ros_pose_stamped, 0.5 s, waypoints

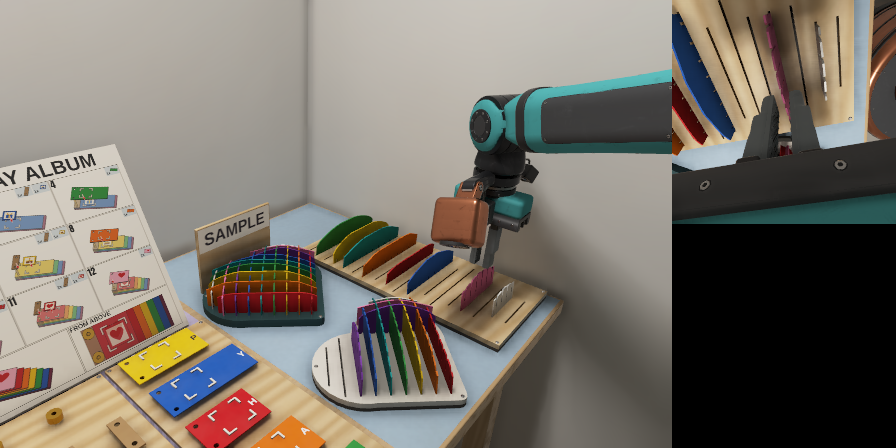R 600 173 81, 0 0 -100, -67 -74 0, 12. Base. Camera -108 450 482, 90 -4 -44, -3 -100 3
pose: {position: {x: 0.6002, y: 0.1732, z: 0.0810}, orientation: {x: 0.933, y: -0.360, z: -0.001, w: 0.001}}
gripper: {position: 0.0121}
base: {forward: 0.0000, left: 0.0000, turn_left: 0.000}

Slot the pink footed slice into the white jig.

pose: {position: {x: 0.6006, y: 0.1725, z: 0.0404}, orientation: {x: 0.932, y: -0.362, z: 0.002, w: 0.003}}
base: {forward: 0.0001, left: 0.0001, turn_left: 0.000}
